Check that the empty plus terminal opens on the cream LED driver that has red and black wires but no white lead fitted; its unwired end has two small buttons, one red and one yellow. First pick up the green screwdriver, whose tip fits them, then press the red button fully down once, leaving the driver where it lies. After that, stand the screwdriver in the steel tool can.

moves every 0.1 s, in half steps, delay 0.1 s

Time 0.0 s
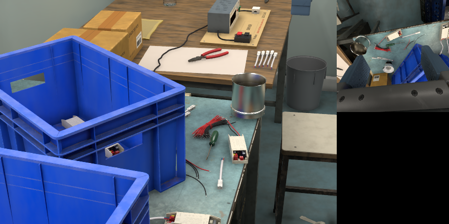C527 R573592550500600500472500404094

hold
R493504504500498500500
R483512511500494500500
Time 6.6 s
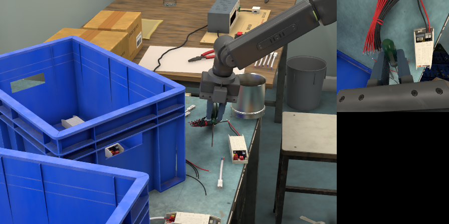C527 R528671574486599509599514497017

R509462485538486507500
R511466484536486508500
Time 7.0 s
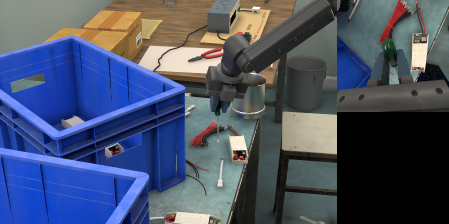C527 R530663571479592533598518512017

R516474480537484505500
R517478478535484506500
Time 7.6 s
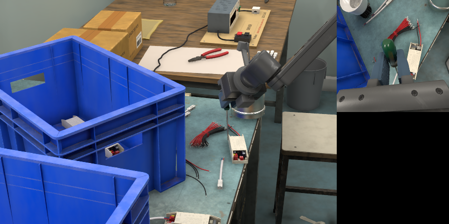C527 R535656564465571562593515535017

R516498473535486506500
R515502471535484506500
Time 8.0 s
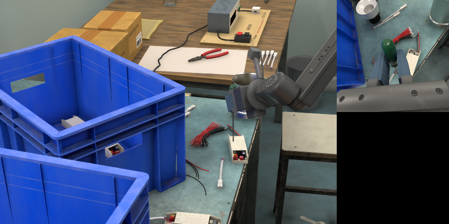C527 R538655558455551573588508548017

R514518477529488505500
R511526488518494503500
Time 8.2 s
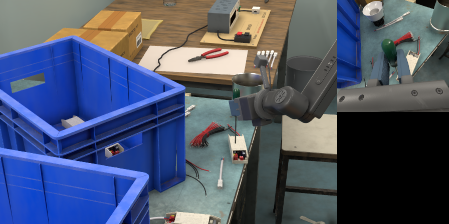C527 R540656555450540577585504553017

R505526497
R501518502
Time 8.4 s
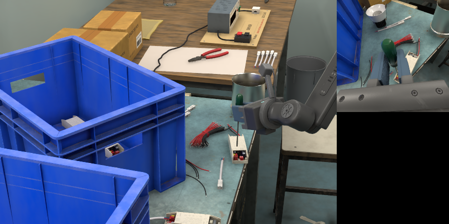C527 R541659553447534578583500556017

R500506500
hold
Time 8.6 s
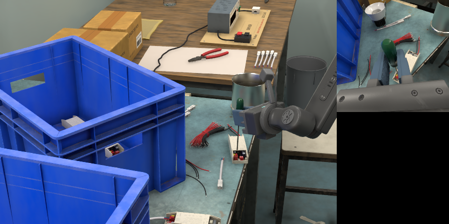C527 R541661553447533578583500556017

hold
R500502500
R497506499
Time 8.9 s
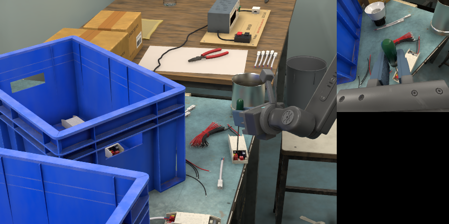C527 R541661553448534578583500556017

R497510499
R500512500
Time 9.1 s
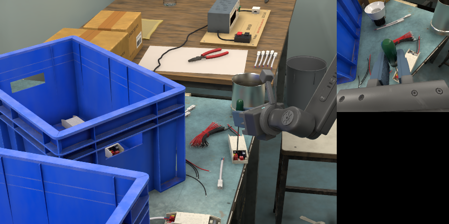C527 R541661553448534578583500556017

R500512500
R500510500
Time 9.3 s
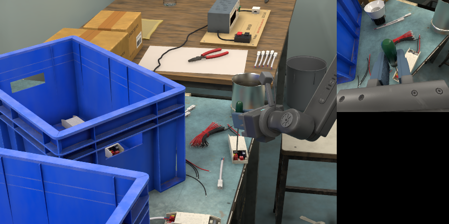C527 R541663553448534578583500555017

R500508500
R500510500
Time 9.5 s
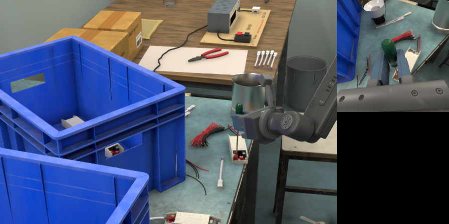C527 R541664553448534578583500556017

R500512500
R500512500
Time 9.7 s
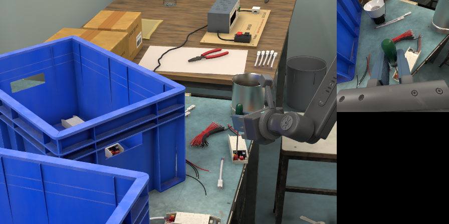C527 R541664553448533578583500555017

hold
hold
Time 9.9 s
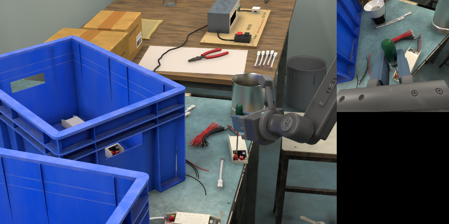C527 R541664553448533579583500555017

R501502502
R501490502
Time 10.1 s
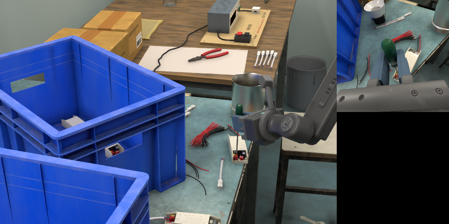C527 R541664553448533579583500555017

R502472506
R502456511
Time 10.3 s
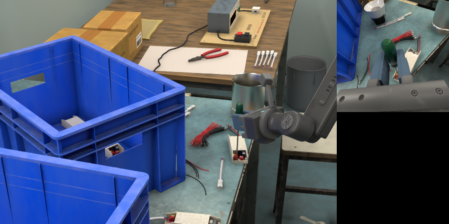C527 R541663553448534578583500556017

R507444529496500498500
R511438550494500494500
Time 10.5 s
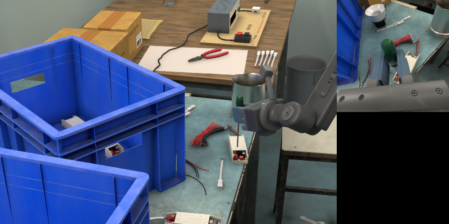C527 R541658555448534578583500556017

R515440571490500492500
R516448585486500490500
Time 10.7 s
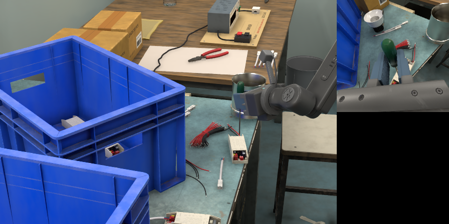C527 R543651561448538577583500556017

R518456591484500489500
R517462594484500489500
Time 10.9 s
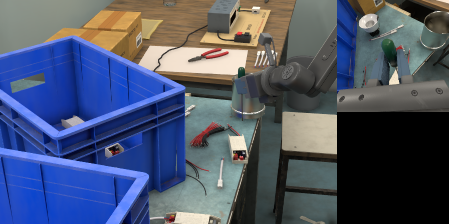C527 R545646570450544574583500556017

R518468595484500489500
R519472597484502489500
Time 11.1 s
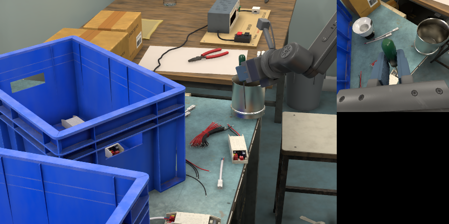C527 R546642581452551571583500556017

R520478599484502489500
R518482600484500489500
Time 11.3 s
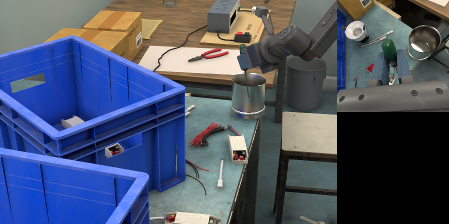C527 R549639591454557568583500555017

R518490600483500487500
R517496598481500486500
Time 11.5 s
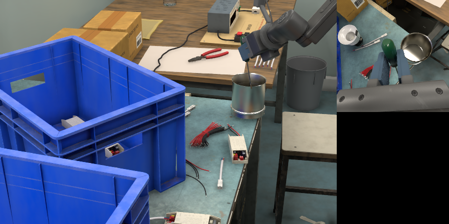C527 R551637602457563564583500556017

R515502590480500487500
R511508576483500487500
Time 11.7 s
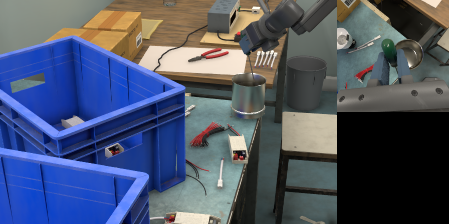C527 R553637612460570559583500556017

R509512551489500490500
R507512529495500496500
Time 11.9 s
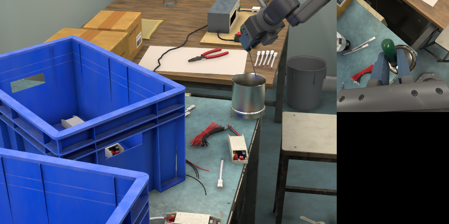C527 R554638619463575555583500556017

R503508512
hold
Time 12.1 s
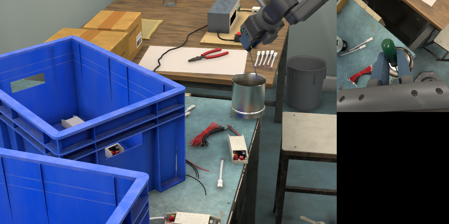C527 R554640622464576554583500556017

hold
R500500500
R500502500
R500512500
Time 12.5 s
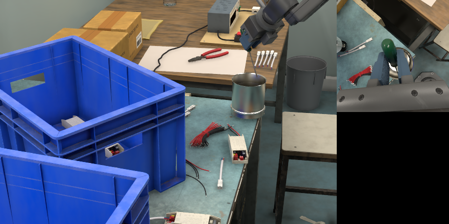C527 R554640622464576554583500556017

R500528500
R500552500
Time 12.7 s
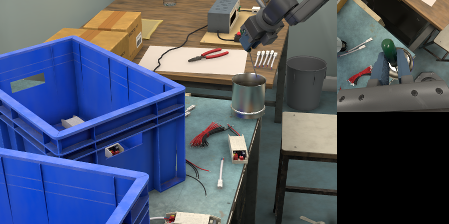C527 R554641622464576554583500556017

R500574500
R500588500
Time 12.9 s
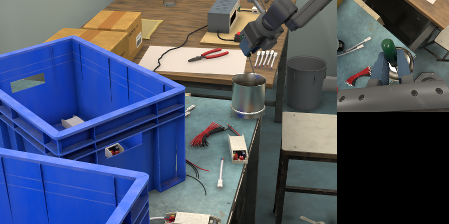C527 R554646622464576554583500556017

R502590499
R502580499
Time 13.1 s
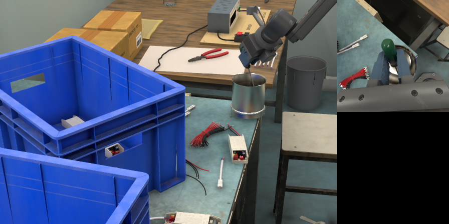C527 R554655622464576554583500556017

R499564498
R500542500
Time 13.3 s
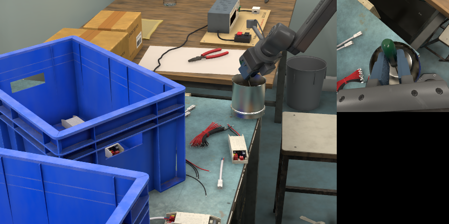C527 R555664622464576554583500556017

R500524500
R500510500
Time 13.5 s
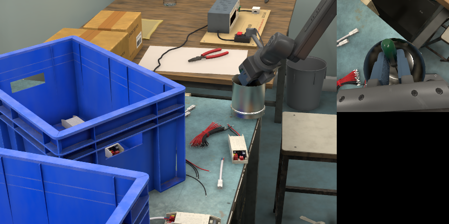C527 R554669622464576554583500556017

R500504500
hold
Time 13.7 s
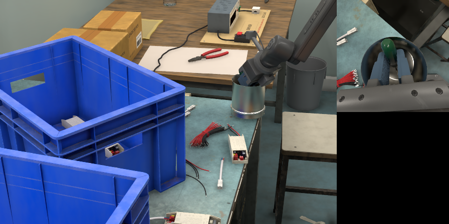C527 R554670622464576554583500556017

hold
R500502500500500500510
R500502500500500500509
hold
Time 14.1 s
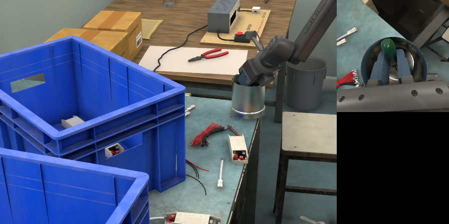C527 R554670622464576554583500556017

hold
hold
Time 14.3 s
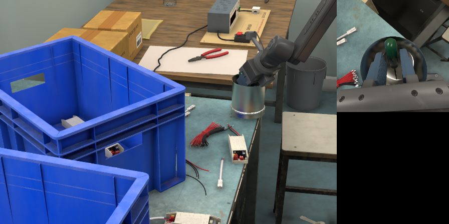C527 R554671622464576554583500556027

hold
R502492499
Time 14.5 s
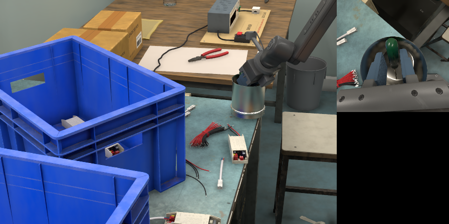C527 R554671622464576554583500556026

R505478492
R511456481
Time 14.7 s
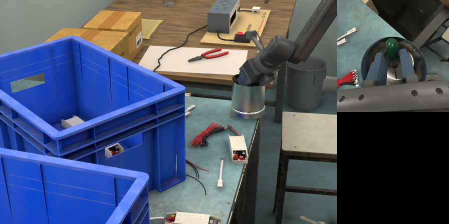C527 R555670622464576554583500556026

R520432468
R528422458500500500540
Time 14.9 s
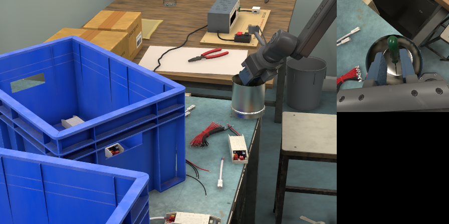C527 R556666620464576554583500556026

R531424456499500498540
R527442464499500498540
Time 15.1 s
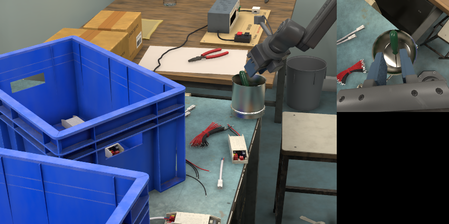C527 R559655614463576554583500556026

R519462474500500500540
R509480485500500500540
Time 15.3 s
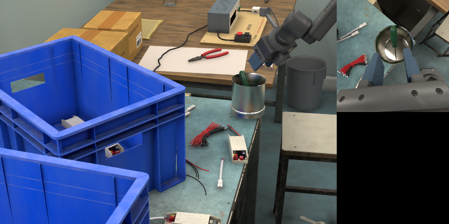C527 R562650611464576553583500556042

R504492495500500500540
R500500500500500500538
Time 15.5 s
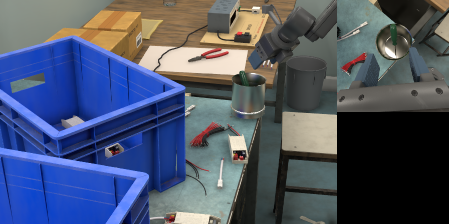C527 R563648610464576553583500556060

R500500500
hold
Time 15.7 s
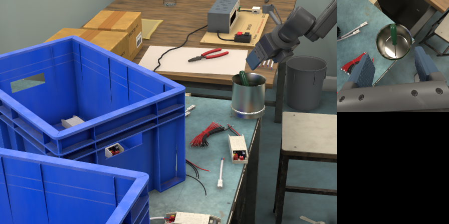C527 R563648610464576553583500556078

hold
hold
